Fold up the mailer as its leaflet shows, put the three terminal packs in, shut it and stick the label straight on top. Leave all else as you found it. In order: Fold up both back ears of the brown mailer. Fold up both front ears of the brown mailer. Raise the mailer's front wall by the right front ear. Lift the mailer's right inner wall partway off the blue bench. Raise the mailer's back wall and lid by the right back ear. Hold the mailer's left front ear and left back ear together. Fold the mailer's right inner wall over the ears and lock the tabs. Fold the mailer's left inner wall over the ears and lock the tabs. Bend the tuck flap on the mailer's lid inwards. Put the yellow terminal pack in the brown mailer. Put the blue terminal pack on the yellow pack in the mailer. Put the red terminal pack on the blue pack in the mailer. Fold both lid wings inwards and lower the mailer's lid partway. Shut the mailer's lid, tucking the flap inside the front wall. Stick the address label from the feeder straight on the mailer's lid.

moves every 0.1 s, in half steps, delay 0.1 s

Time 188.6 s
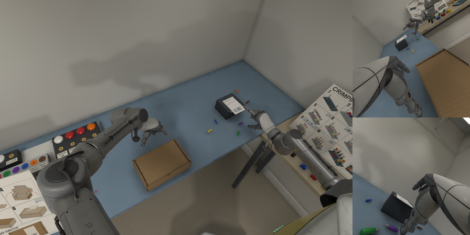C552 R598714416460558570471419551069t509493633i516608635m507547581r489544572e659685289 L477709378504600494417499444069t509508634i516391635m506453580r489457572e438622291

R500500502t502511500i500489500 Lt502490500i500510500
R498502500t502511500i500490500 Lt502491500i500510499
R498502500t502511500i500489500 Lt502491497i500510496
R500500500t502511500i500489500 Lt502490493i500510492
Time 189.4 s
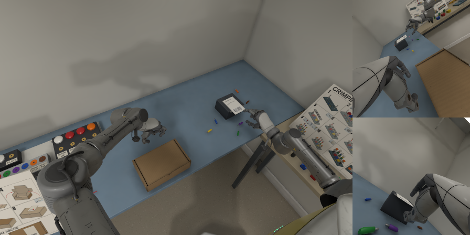C552 R598715417460558570471419551030t513518634i516582636m507547581r489544572e657686290 L478709378503600494417499444032t514483625i516417625m506453580r489457572e438622291

R498500502t501507500i500495500 Li501505500
R500500502t499500500i500495499m500500499r500500499 Lt501496500i501505500
R500500502i500498500 Lt500497500i500502500
R500500500t500500501i500499500 Lt499506502i500502500
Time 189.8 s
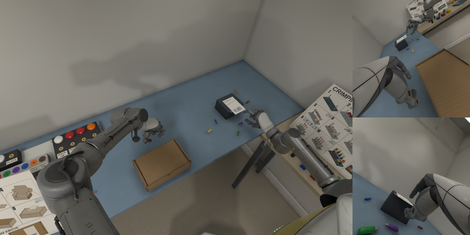C552 R598716418460558570472419551019t514525634i516574635m507547580r489544571e656686291 L477709378504600494417499444018t516474622i518426623m506453580r489457572e438622291

R500500500t500501500i500499500 Lt499500500i500505499m500500498r500500498
R500500500500498498500t500507499i500494499m500500499r500500499 Lt500498500i500501500m500499500r501500500
R500500502t501503500i499500500m500500501r500500501 Li500502500
R500500502500500500500r500500501 Lt500498500i499498501r500500501
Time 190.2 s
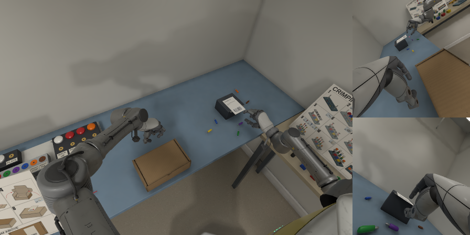C552 R598716419460559570470419551015t515527634i517571635m507547579r489544570e655687291 L477709377504600494417499444017t516474622i518428623m507453579r489457571e438622291

R498500502i500503500r500500501 L500498498t500498500i500499500m500500501
R492500508i500501500 Lt500499500i500499500
R488498516
R486496522
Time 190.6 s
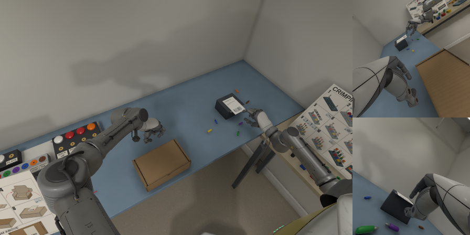C552 R597717420460559570471419551016t515528634i516573635m507547580r489544572e654687293 L478709378504600494417499444016t516472622i518427624m507453580r489457571e438622291

R486496522
R484498522
R484498522
R484498522
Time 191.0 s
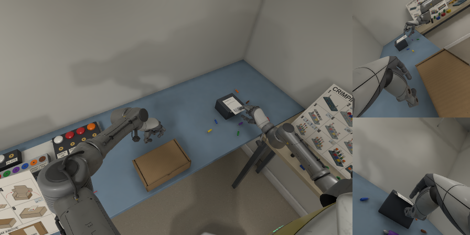C552 R594717426459559570471419551016t515528634i516574635m507547580r489544572e652687298 L478709378503600494417499444016t516472622i518427624m507453580r489457571e438622291

R486496520
R492498510
R496496502
hold
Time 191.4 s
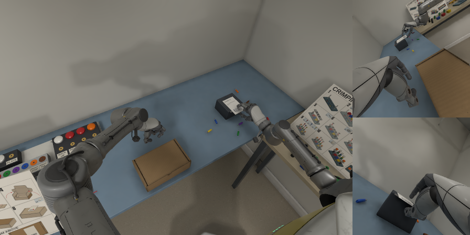C552 R592717430459559570471419551016t515528634i516574635m507547580r489544572e650687302 L477709378504600494417499444016t516472622i518427624m507453580r489457571e438622291

Rt500503500i500499500
Rt501506500i500495500
hold
Rt501505500i500495500
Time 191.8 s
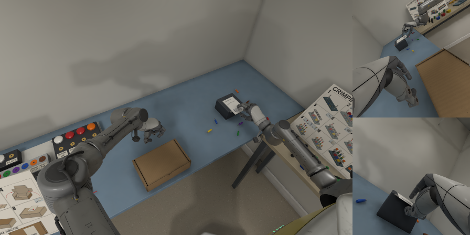C552 R592717430460559570471419551011t515531634i516571635m507547580r489544572e650687302 L477709378503600494417499444016t516472622i518427624m507453580r489457571e438622291

Rt501505500i501495500
Ri501495500
Rt501505500i501495500
Rt501505500i500495500
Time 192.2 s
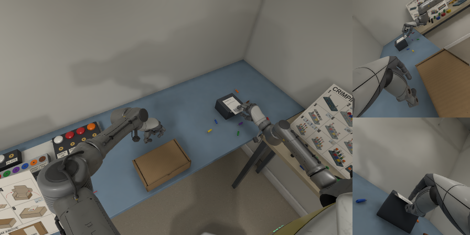C552 R592717430460559570471419551003t516537634i517565636m507547580r489544572e650687303 L478709378504600494417499444016t516472622i518427624m507453580r489457571e438622291

Ri500495500
Rt501505500i500495500
Rt501504500i501495500
Rt501505500i500499500
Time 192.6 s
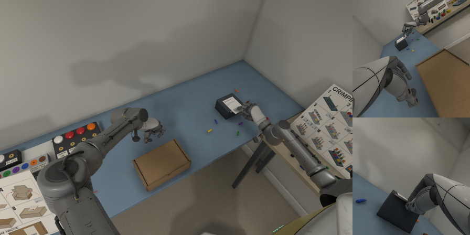C552 R592717430460559570471419551000t517542635i517561636m507547580r489544572e650687302 L478709378504600494417499444016t516472622i518427624m507453580r489457571e438622291

Rt500503498i501495498m500500499
Rt500507497i501491496m500500497r500500497
R500498496t500509496i502486495m500500496
R508496484t500509497r500500497
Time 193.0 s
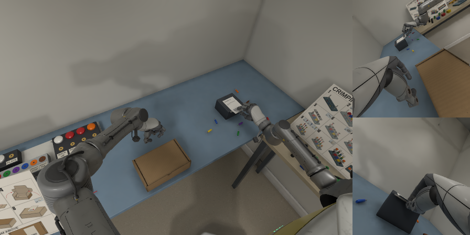C552 R592716430460559570471419551000t518544634i517560635m507547579r489544570e650687303 L477709378504600494417499444016t516472622i518427624m507453580r489457571e438622291

R514494472t500508497i502488496m500500497r500500497
R514494472t500507497m500500497r500500497
Rt500508497i502486495m500500497r500500497
Rt500508497m500500497r500501497
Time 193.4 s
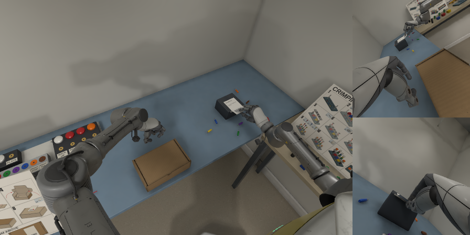C552 R594716426460559570471419551000t518545633i517560636m507547575r489544566e652687299 L478709377503600494417499444016t516472622i518427624m507453580r489457571e438622291

Rt500508497m500500497r500501497
Rt500508497m500500497r500501497
Rt500508497m500500497r500501497
R504496490t500509498i502488496m500500497
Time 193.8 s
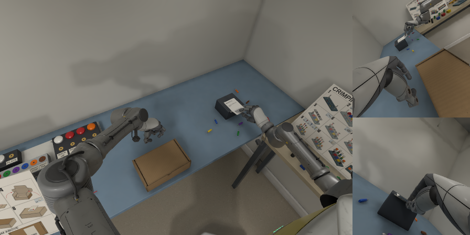C552 R594716426460559570471419551000t518544633i518558635m507547572r489545563e652687299 L478709378504600494417499444016t516472622i518427624m507453580r489457571e438622291

R512492476t500509498m500501497r500501498
R522484460t500509497r500501499
R526472454t500508497i502488495m500501499
R526454454t500508497
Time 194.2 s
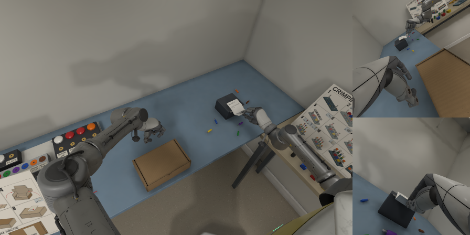C552 R597714421460559570471419551000t518545634i518557636m507548568r489546560e656686295 L477709378504600494417499444016t516472622i518427624m507453580r489457571e438622291

R524438456t500508497
R510428458500494500500t500508497
R486424458500484500500t500508497i502491497
R456440456502470500500t500509497
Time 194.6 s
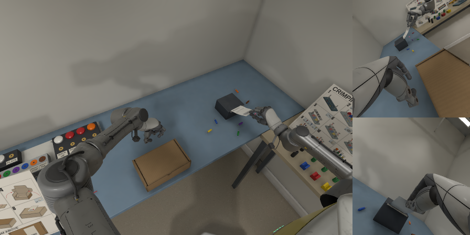C552 R600701412458559569469419551000t518544634i518556635m507548568r489546560e673673293 L478709378504600494417499444016t516472622i518427624m507453580r489457571e438622291

R430468456502458500500t500509497e498498516
R412490457500450500500t500510497e474522524
R406496457500448502500t500510496e468526534
R404500455500452502500t501510496e468522540
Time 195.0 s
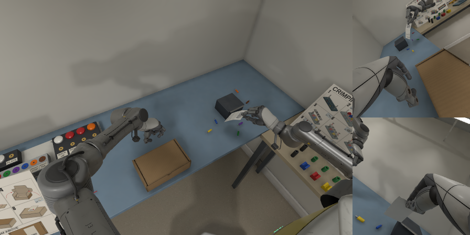C552 R584695403440559554456419539000t518544634i519556635m507548568r489546560e677668297 L477709378504600494417499444016t516472622i518427624m507453580r489457571e438622291

R404498451500460502500t501510496
R402496445500474500500t501510497
R400496441502492500500t501510497
R398494439502506502500t501510497
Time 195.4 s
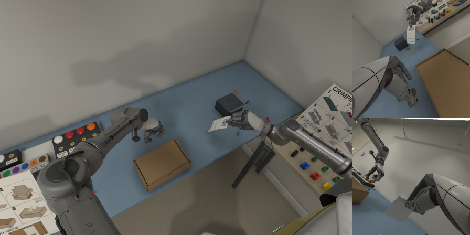C552 R564696392429559538448419528000t518544634i519556635m507548568r489546560e672671304 L478709378503600494417499444016t516472622i518427624m507453580r489457571e438622291

R400492435502516502500e494472570
R402494435502522502500e478484572
R406498435500524500500e454516554
R404496435500522502500e432546528
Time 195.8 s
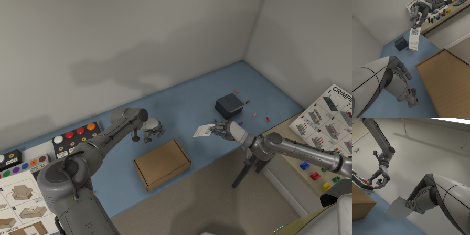C552 R545695381432557546453418532000t518544634i519556635m507548568r489546560e670667316 L477709378503600494417499444016t516472622i518427624m507453580r489457571e438622291

R402494433502522502500e414566505
R402494433502522502500e400578483
R402494435502524500500e388584463
R402496437502524500500e378580445
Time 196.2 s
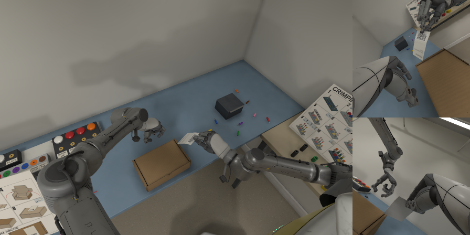C552 R523694367441556559461417539000t518544634i519556635m507548568r489546560e654680317 L477709378503600494417499444016t516472622i518427624m507453580r489457571e438622291

R402496435502522502500e370572433
R404496437500522502500e371558427
R410494441500520502500e374544427
R430494452502516500500
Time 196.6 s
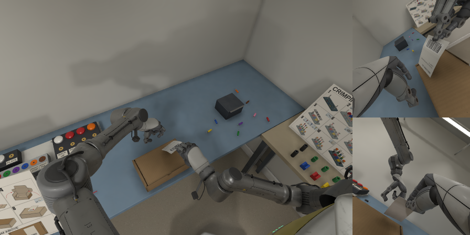C552 R503694355452555568469416545000t518544634i519556635m507548568r489546560e628696303 L477709378504600494417500444016t516472622i518427624m507453580r489457571e438622291

R460498472502510500500
R486498488
hold
R502498498
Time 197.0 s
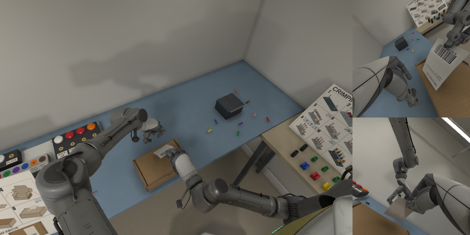C552 R495693350456554572471416546000t518544634i519556635m507548568r489546560e614699294 L477709377504600494417500444016t516472622i518427624m507453580r489457571e438622291

hold
hold
hold
hold
